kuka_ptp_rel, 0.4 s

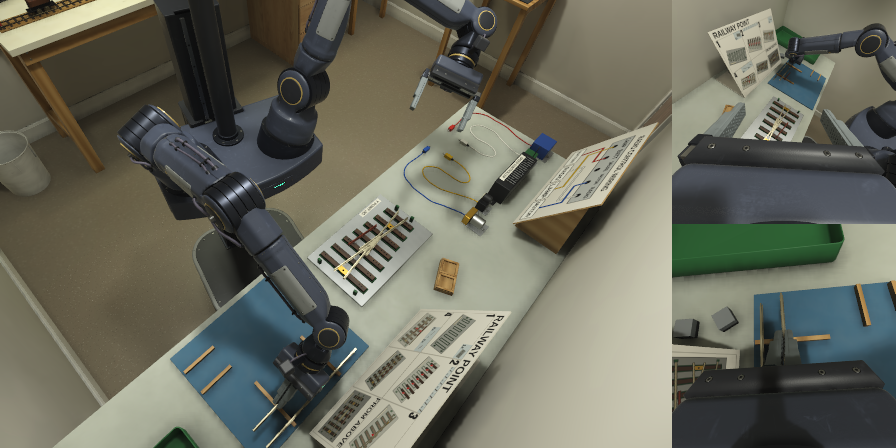R joints -17 83 -17 45 130 -66 113, 676 -193 64, 18 -64 -75, -96 -27 0, 3. L joints 24 3 -27 94 44 90 78, 378 378 407, 47 -71 -52, -74 -64 20, 110. Torso joints 576. Base. Camera 842 -231 1015, -44 34 -83, 52 85 7

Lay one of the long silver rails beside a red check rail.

R: PTP_REL {A1 -1.47, A2 -3.38, A3 0.28, A4 4.30, A5 -0.75, A6 1.24, A7 -0.02}
R: GRIP(0.4)
L: PTP_REL {A1 0.03, A2 -0.02, A3 -0.02, A4 0.04, A5 0.00, A6 0.02, A7 -0.06}
